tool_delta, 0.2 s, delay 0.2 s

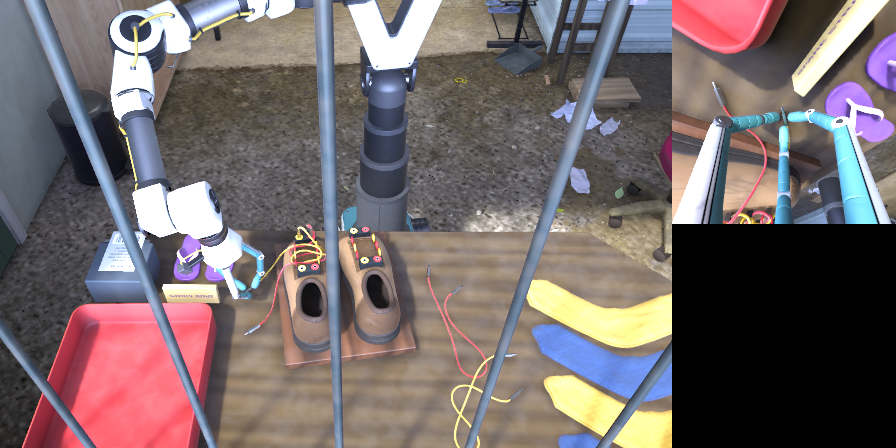R -210 1021 789, 18 98 12, -8 -11 99, 15, tips 0 -14 199, 12 7 199, -12 7 199. Base. Camera 1835, -1 72 69, 100 2 0

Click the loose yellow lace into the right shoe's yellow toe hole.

R475504447500500500501t500499500i500500500m500500500 B500500500
